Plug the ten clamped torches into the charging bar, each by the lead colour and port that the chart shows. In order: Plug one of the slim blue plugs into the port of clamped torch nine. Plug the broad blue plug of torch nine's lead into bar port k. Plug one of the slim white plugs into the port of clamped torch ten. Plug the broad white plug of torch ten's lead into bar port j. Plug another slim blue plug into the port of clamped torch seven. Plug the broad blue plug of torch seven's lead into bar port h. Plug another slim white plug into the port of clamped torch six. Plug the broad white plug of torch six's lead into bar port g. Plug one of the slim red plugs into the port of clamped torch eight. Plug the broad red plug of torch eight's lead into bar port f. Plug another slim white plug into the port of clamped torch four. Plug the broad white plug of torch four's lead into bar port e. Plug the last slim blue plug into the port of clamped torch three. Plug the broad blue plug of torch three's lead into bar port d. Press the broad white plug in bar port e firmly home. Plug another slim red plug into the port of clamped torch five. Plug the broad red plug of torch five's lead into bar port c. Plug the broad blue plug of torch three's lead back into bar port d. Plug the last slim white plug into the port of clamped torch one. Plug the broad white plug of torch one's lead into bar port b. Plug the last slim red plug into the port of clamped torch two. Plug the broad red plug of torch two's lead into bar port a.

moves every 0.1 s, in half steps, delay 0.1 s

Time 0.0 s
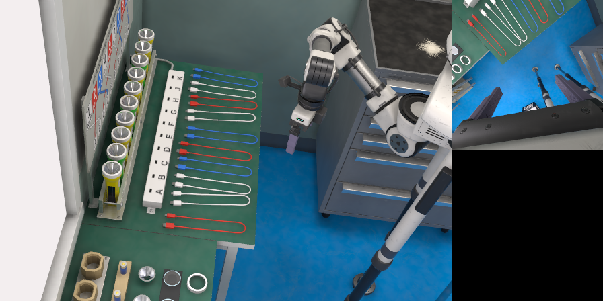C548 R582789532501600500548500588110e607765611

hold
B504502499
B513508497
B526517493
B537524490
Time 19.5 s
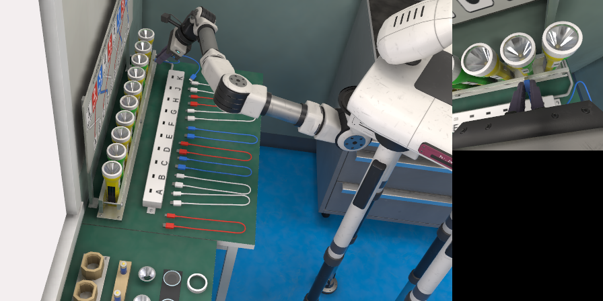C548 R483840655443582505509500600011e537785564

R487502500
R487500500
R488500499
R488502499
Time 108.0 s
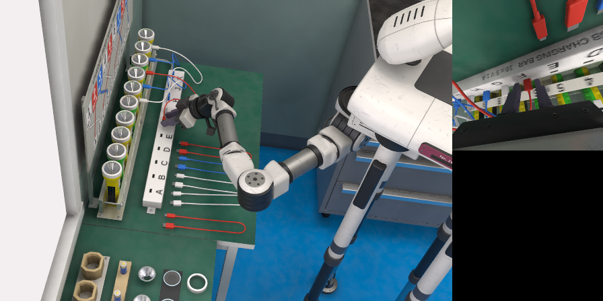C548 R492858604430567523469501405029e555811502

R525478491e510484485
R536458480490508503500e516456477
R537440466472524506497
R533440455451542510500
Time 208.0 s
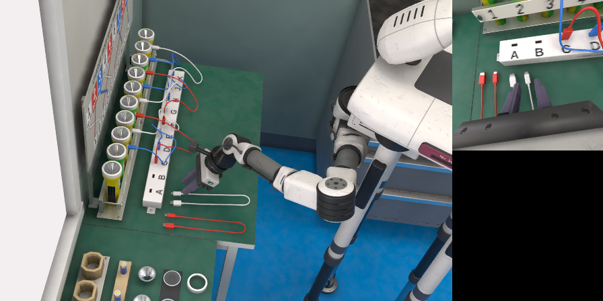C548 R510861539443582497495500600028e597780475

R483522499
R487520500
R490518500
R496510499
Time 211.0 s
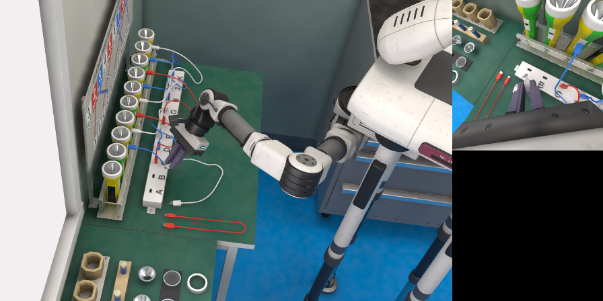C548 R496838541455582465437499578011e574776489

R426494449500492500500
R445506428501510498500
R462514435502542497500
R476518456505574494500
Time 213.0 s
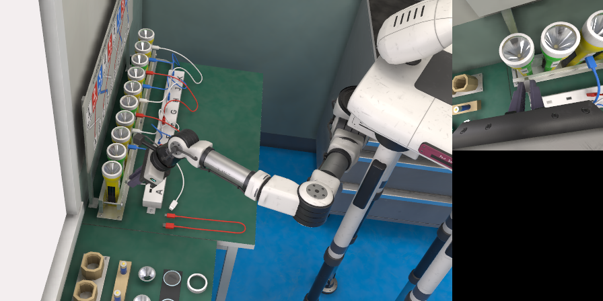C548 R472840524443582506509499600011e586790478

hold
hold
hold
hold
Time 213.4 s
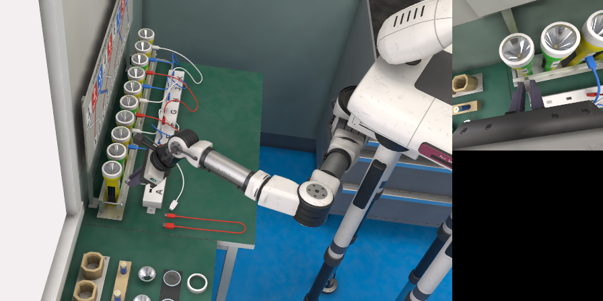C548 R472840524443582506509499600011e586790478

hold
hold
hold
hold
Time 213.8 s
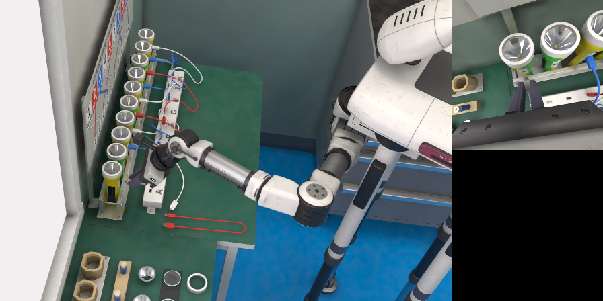C548 R472840524443582506509499600011e586790478

hold
hold
hold
hold
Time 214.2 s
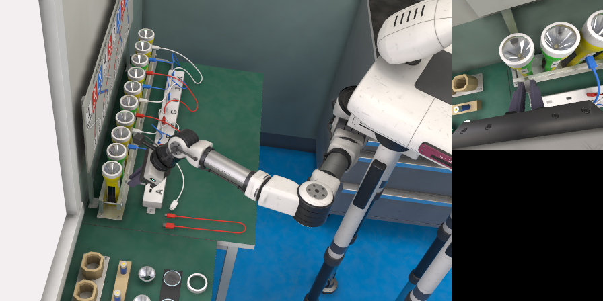C548 R472840524443582506509499600011e586790478

hold
hold
hold
hold
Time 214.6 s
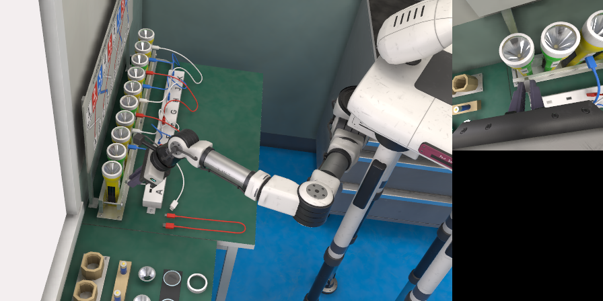C548 R472840524443582506509499600011e586790478

hold
hold
hold
hold
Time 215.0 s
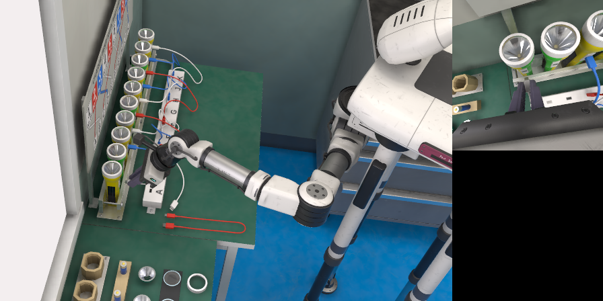C548 R472840524443582506509499600011e586790478

hold
hold
R496500499
R492500501499500502500
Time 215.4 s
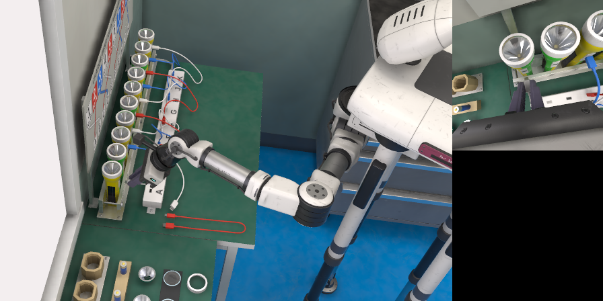C548 R472840524443582506509499600011e585790478

R490502503
R489500501
R488500499
R490500500
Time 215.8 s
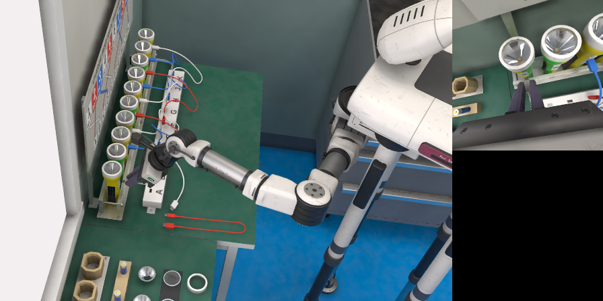C548 R470840525442581506509499600011e584790479

R490500503
R489500501
R488500503
R485500503
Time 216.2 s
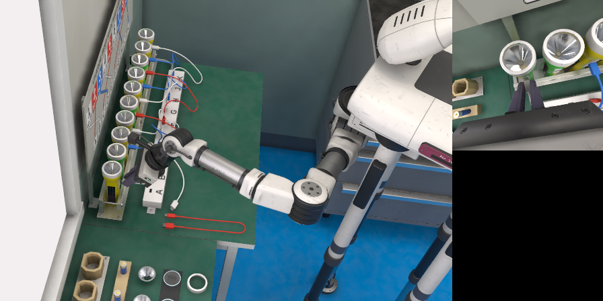C548 R468840525443582505509500600011e582790479

R483500505
R483500505
hold
hold
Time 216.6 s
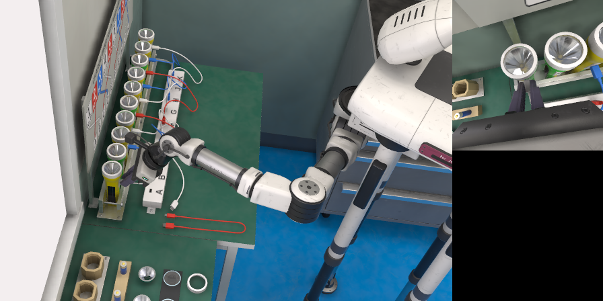C548 R467840525443582505508500600011e581790480

R498500503
R504500501
hold
R504498501
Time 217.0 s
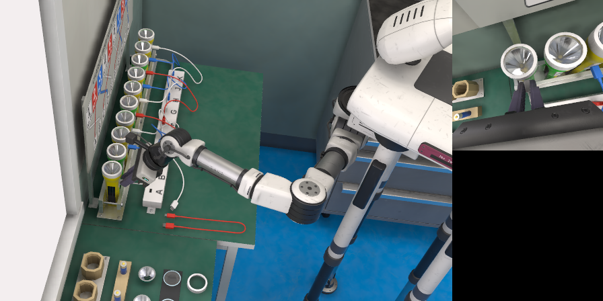C548 R467840525442581505509500600011e582790480

hold
hold
R504498501500500500513
hold
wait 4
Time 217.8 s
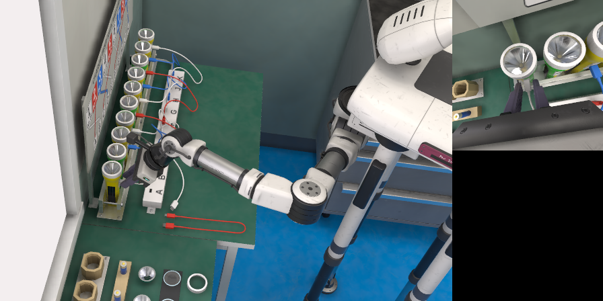C548 R467839525442581505509500600024e582790479

R506492499
R516476500
R534468502500488497508
R558474507502470491500
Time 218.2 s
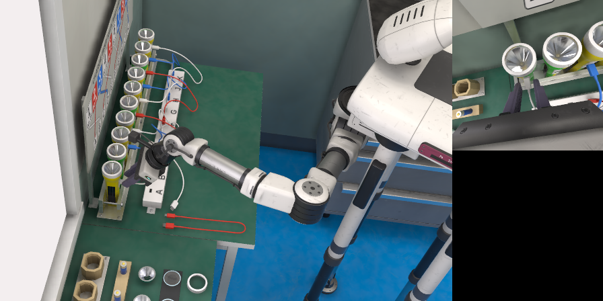C548 R469837525442581505509500600024e584789479

R573494514501450488500
R581516520499430489500
R584530523495420493500e471458531
R584534526493416499500e457470535
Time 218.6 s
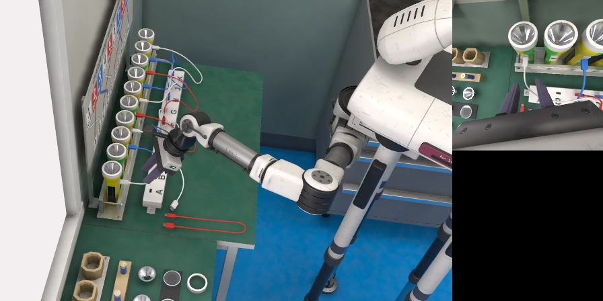C548 R484836527449585486473500596032e586778481

R583540524489418507500e445482541
R575548521486424512500e435498543
R557562515486436514500
R532576508489456511500
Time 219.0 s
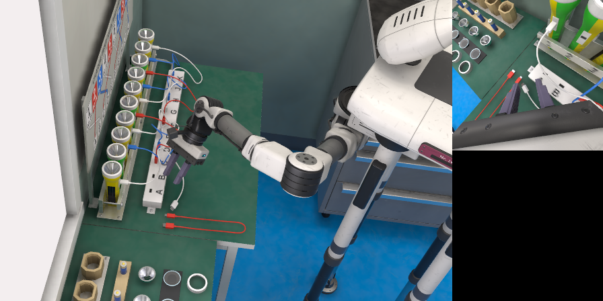C548 R502844532464581453423503564032e575774489

R514574501492472507500
R506558499496484505500
R500534500498492503500
R500514500
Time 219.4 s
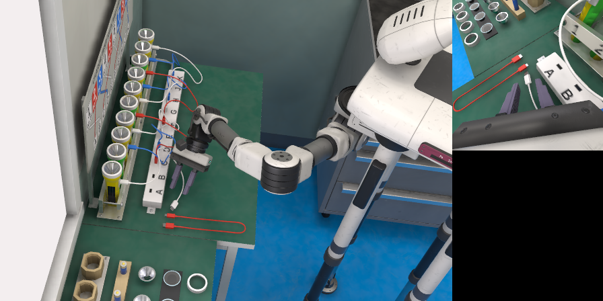C548 R506860533472575440409500543032e564783495

hold
hold
hold
R497508490509500517493
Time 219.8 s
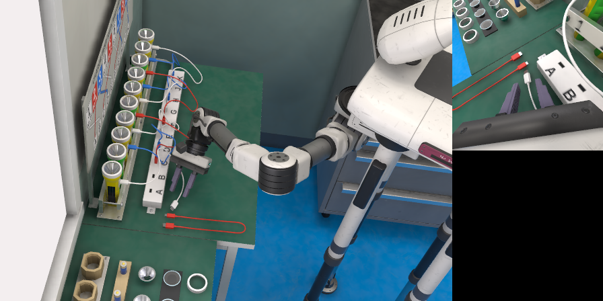C548 R506861533472575440409500542032e564783495

R496514479518500535500e550516453
R497518475518500535500e554526448
R493518479515500527500e543522462
R491520485509500515500
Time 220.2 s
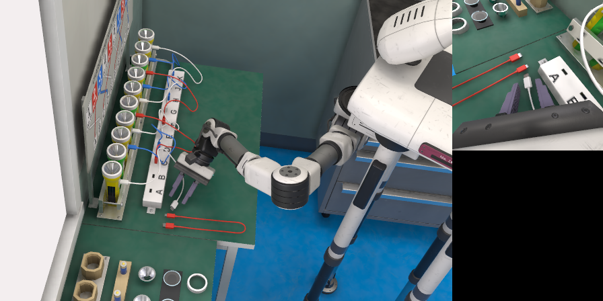C548 R505864528455573449412474540025e574787485

R493520489503500505475
R496510492
R498504496
hold
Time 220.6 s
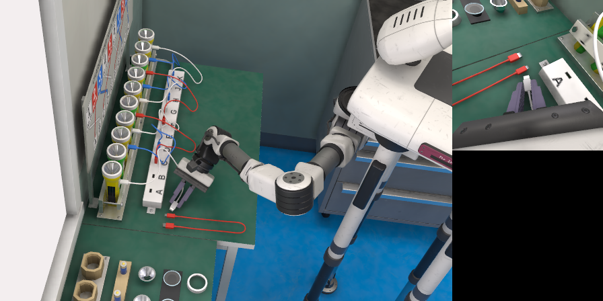C548 R504867527453573450413471539015e575789484

R498498499
R500484500
R502468504
R503464505
R503468502
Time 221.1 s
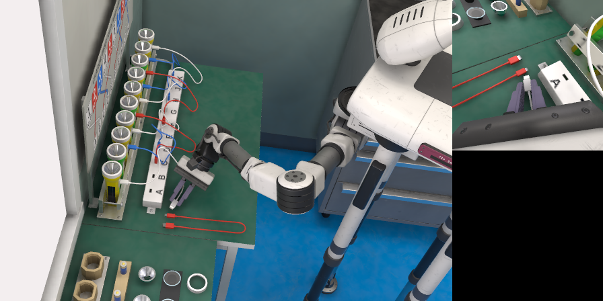C548 R504863527453573450413471539015e576786484

R502482501
hold
hold
R500500500
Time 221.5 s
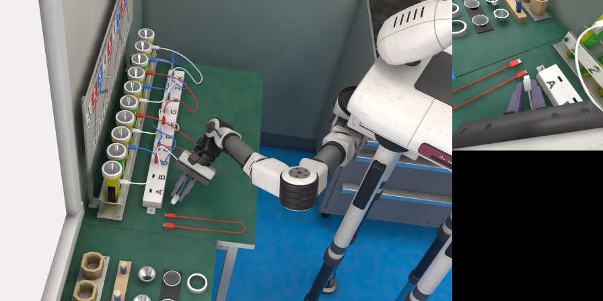C548 R505859528453573450413471539015e577784484

R499496502502498501500
R496478505513490510500
R493460509527480521500
R488452519545468533500e534530473
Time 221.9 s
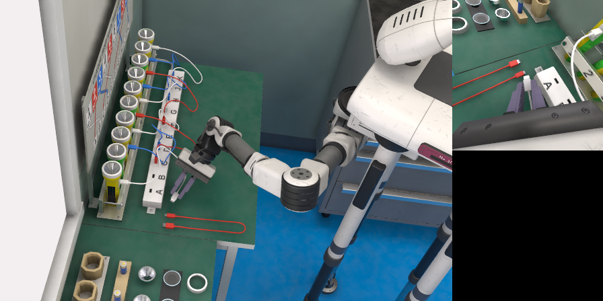C548 R504856528452574452412464533015e577784484

R481456528561458543500e534556470
R474472533568450546500e527578473
R472488536572448544500e516598482
R470496538576448539500
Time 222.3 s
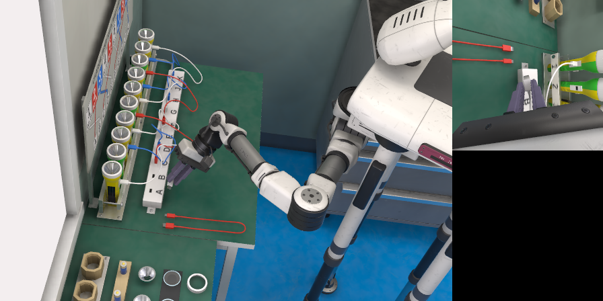C548 R499848535442576470426436480015e584795478

R472496536578448533500
R473496537580450530500
R472496536583450527500
R473506535582452522500
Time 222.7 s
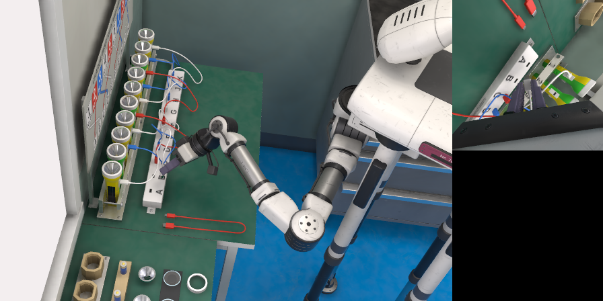C548 R493846544431572493466459415015e588825478

R472516532578456518500
R477526520557470512500
R485534509533484506500
R493524502513492503500
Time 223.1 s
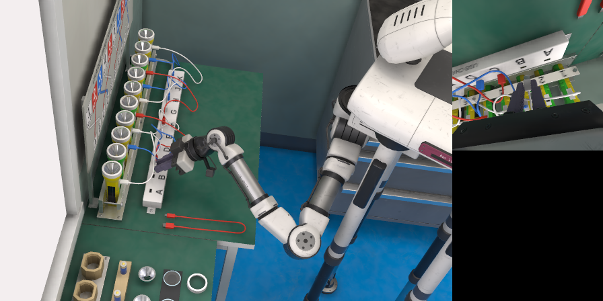C548 R488850548425566506489497401015e591842484

hold
R500500500500500500500
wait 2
R500508500500500497500
R500516500501500496500
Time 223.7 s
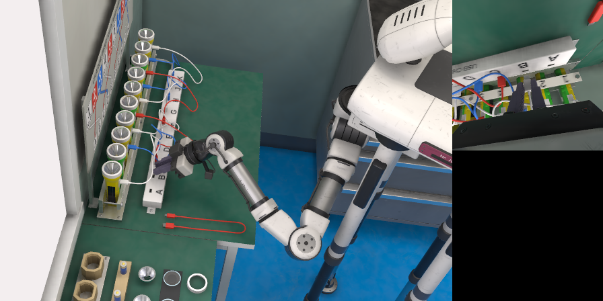C548 R487852548425565507491500400015e593846486

R500516500501500496500
R500514500
R500514500
R499516502
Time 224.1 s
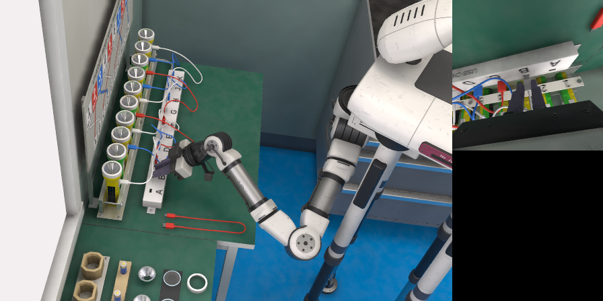C548 R487855548426567507491501400015e593847486

R499518502
R497522500
R497524500
R497524500
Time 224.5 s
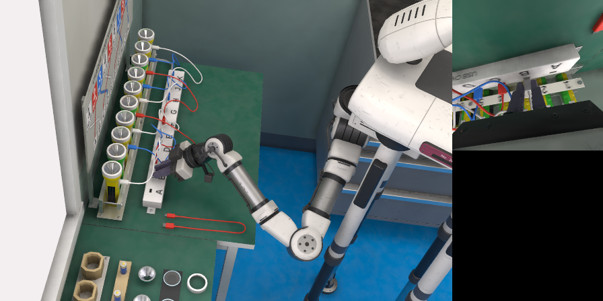C548 R488857548425566507491501400015e594848486

hold
R497516500
R499508502
R499500502
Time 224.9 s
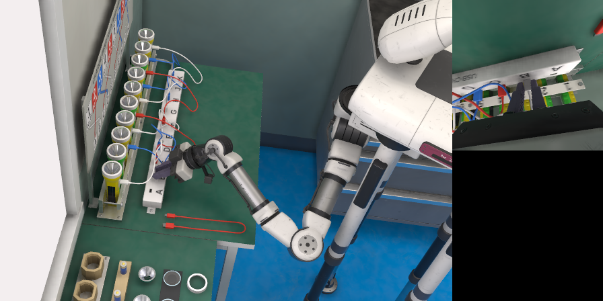C548 R488857548425566507491501400015e595849486

hold
R500498500
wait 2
R499506502
R499512502
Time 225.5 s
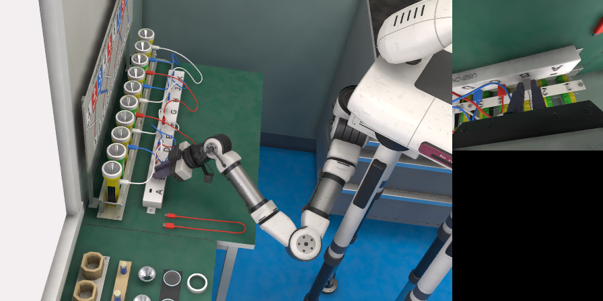C548 R487857548426567507491501400015e594848486

R499518502
R499522502
hold
hold
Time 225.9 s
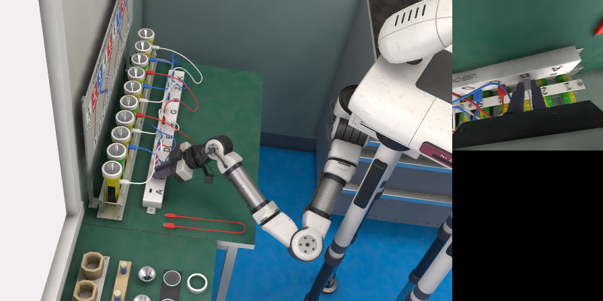C548 R488857548425565507491501400015e595849487

R499510502
R500502500
R502498501
hold
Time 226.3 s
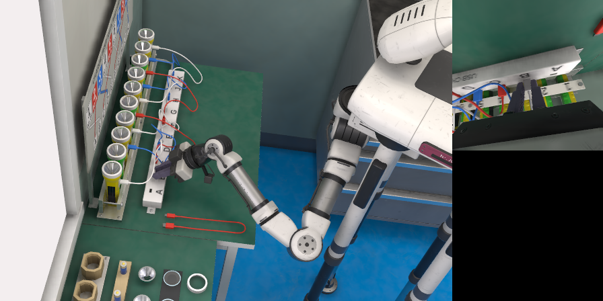C548 R488857548426567507491501400015e594848486

hold
R502496501
hold
hold
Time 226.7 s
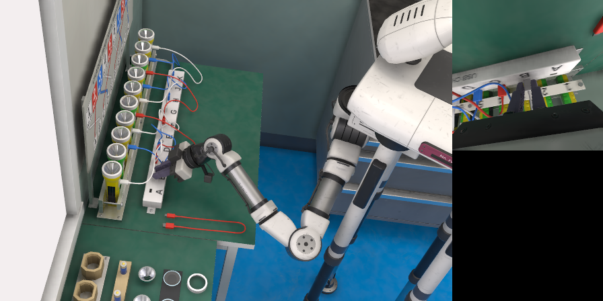C548 R487857548427567507492501400015e593848486

R502496501500500500513
hold
hold
hold
hold
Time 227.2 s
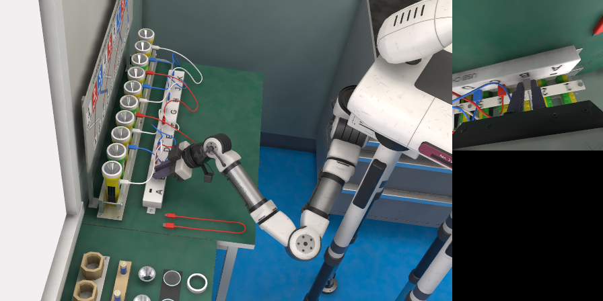C548 R487857548427568506492501400015e593848486

R500500500
R508494499
R525478497
R542460492496504499500
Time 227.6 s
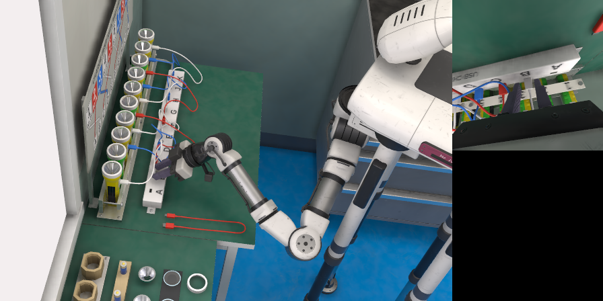C548 R489856549426567507492501400028e594847485

R553442488487512500500
R556428483477522500500
R556420481467532500500
R551424474453544498500
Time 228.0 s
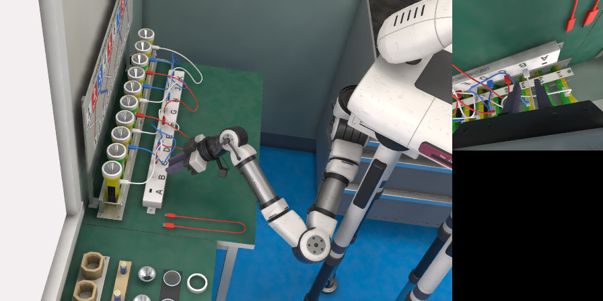C548 R499844546427568507483491402028e598840480

R544438466438558497500
R535458462431568497500
R525478461428572497500e543452478
R517492462430574498500e520524500
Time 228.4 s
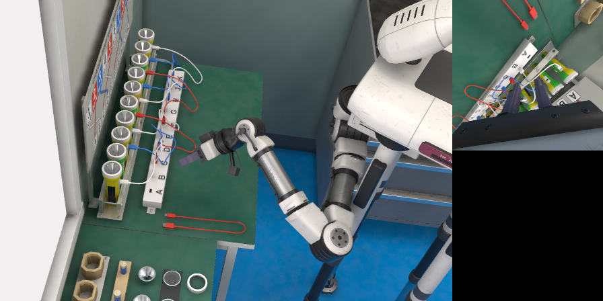C548 R510830538430571506442449436028e608818470

R513498461430574498500e504570514
R511502460430576498500e502566517
R513502461431576497500e504552514
R513502461431578497500e495552519
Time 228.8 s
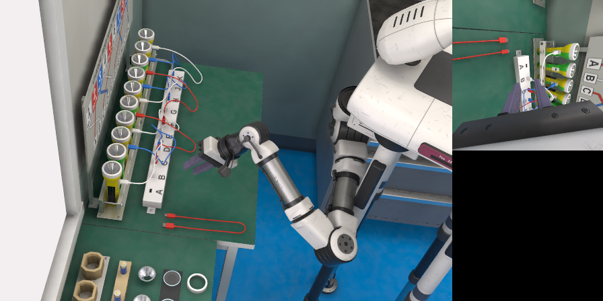C548 R512830530434575506425434509028e610831473

R511506463431578497500e491560524
R507516465434580496500e490556525
R502528466435580495500e496550525
R492548471440574496500e499554527
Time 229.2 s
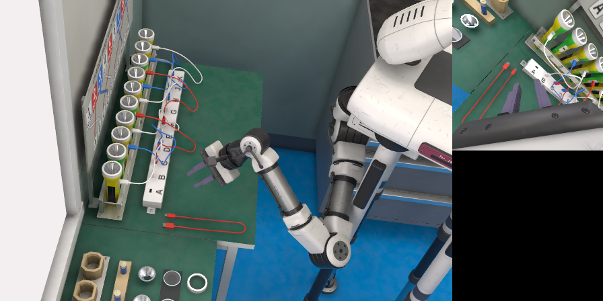C548 R515832521439579505451457576028e609843478

R485572480448566498500e508560532
R476590489458554498500e511562534
R470594496470540499500e504572549
R473584502480526500500e500566551
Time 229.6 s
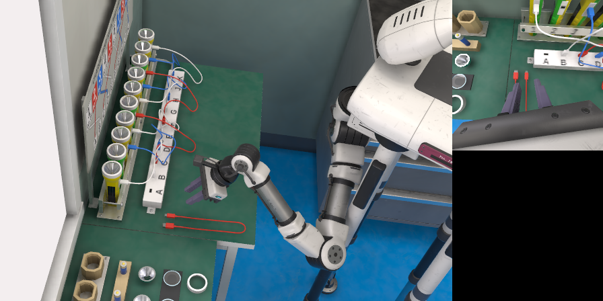C548 R510849518442581504493490599028e610858487

R482564504486518499500e504540534
R490538500491510498500
R496514499
hold
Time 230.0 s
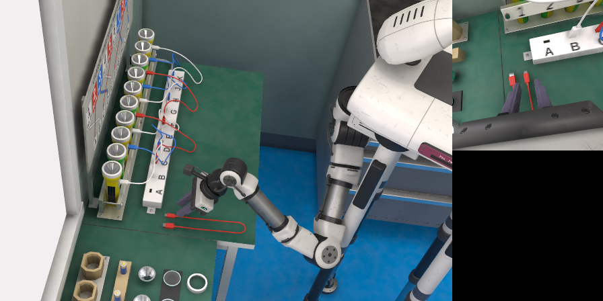C548 R507860518443582503504499600028e611863491

hold
hold
R490510500499500502500
R480520500e498496496
